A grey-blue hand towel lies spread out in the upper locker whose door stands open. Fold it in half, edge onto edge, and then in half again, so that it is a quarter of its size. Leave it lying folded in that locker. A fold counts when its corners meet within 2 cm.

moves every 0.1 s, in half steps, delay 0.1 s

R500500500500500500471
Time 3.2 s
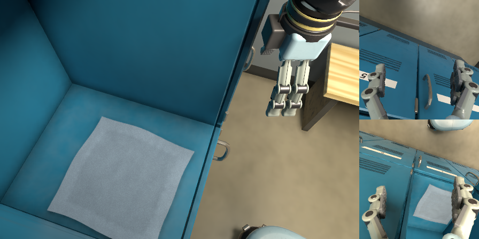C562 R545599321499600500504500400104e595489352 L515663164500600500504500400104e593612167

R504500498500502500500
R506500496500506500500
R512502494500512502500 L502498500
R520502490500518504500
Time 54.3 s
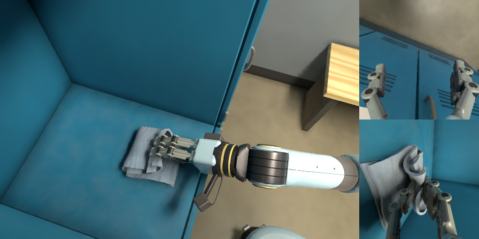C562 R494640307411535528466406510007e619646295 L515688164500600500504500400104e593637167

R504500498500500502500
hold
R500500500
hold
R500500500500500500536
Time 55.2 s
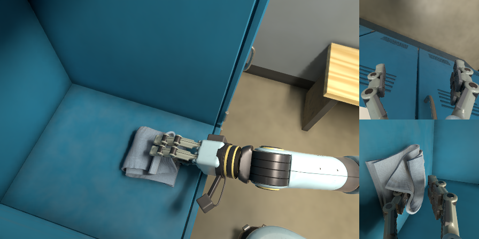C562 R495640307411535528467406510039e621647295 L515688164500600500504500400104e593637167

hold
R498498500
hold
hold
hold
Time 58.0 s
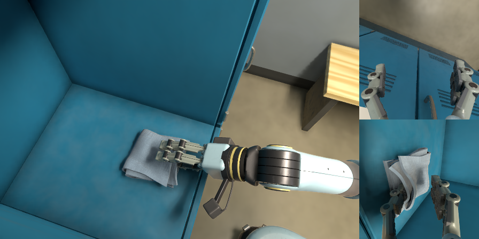C562 R499640303415546527456411513044e620647292 L515688164500600500504500400104e593637167

R514492504506500516500
R516494506506500514500
R516498506504500510500
R510500506
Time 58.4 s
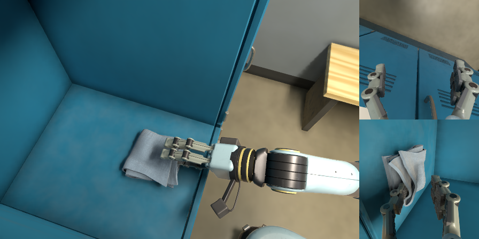C562 R502639304411537528465407510044e627647292 L515688164500600500504500400104e593637167

hold
hold
hold
R504498496498500498500
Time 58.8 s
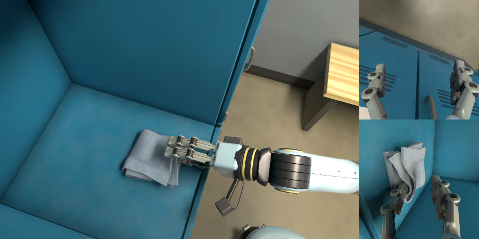C562 R503639305410535528467406509044e629647293 L515688164500600500504500400104e593637167

R510496494494498494500
R512492488488496486500
R508490480484496480500
R493486470478494478500
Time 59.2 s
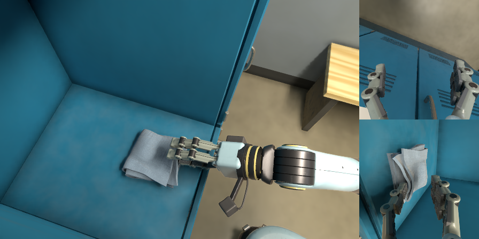C562 R505638303413543524460410514044e628647294 L515688164500600500504500400104e593637167

R479484460474492477500
R467484457472492477500
R461488457474494477500
R451496457476496480500
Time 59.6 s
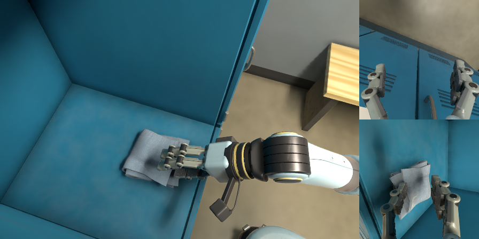C562 R500635295420559511445421527044e614646293 L515688164500600500504500400104e593637167

R447504459478498482500
R457516471484500486500
R472524483492500492500
R488528494
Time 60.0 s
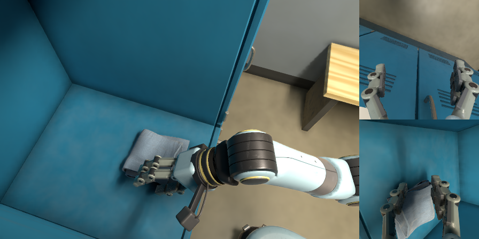C562 R490638288428570502435433536044e598641290 L514688164500600500504500400104e593637167

R496526498
R500516500
hold
hold
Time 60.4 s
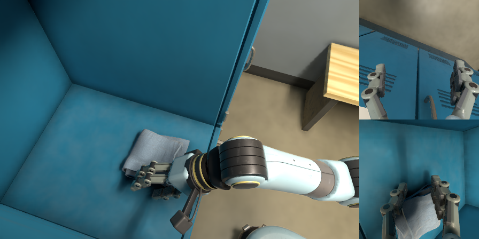C562 R489642287429570501435433537044e599642289 L515688164500600500504500400104e593637167

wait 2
R504498506
R508496512
R512494514
R514496514
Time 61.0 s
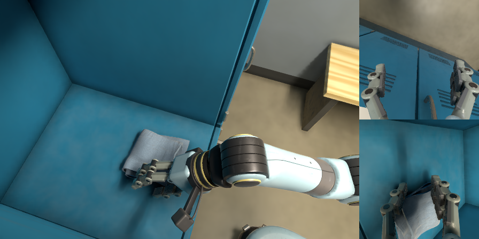C562 R489642288429570502435433536044e599642291 L515688164500600500504500400104e593637167

R514498512
R512498510
R512498508
R512500506
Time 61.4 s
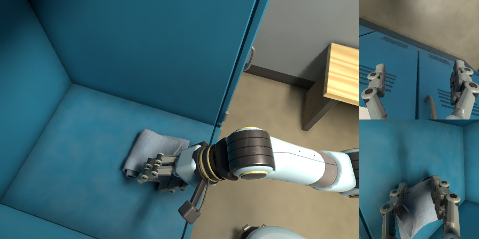C562 R492641291428570501435433536044e601642294 L515688164500600500504500400104e593637167

R508500504
hold
hold
hold
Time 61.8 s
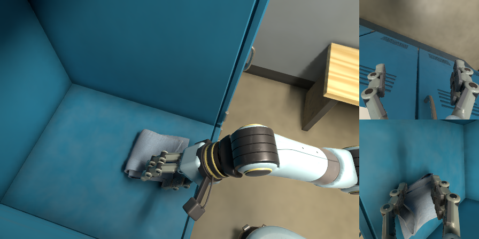C562 R493641292428570501435433536044e602643296 L515688164500600500504500400104e593637167

R502488498500500502500
R506476496500502504500
R512466496504502508500
R520466500508502512500
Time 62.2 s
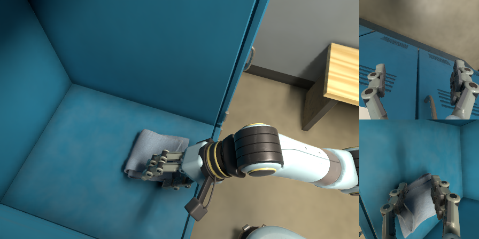C562 R494638291427568502437432537044e602643295 L515688164500600500504500400104e593637167

R534474511514502518500
R546486523518502522500
R553496531522504524500
R553502537526504525500
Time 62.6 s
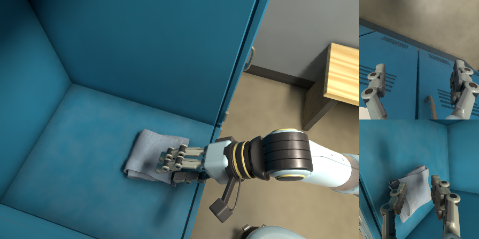C562 R502633294418557510448420530044e612645293 L515688164500600500504500400104e593637167

R547508537526504525500
R539512533522504520500
R528512525516504514500
R516508516510502508500
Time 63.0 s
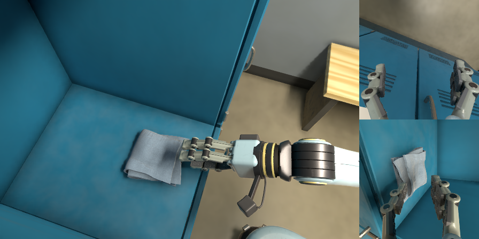C562 R512635301411541520462409517044e632647296 L515688164500600500504500400104e593637167

R506504508506502504500
R502500502
hold
hold
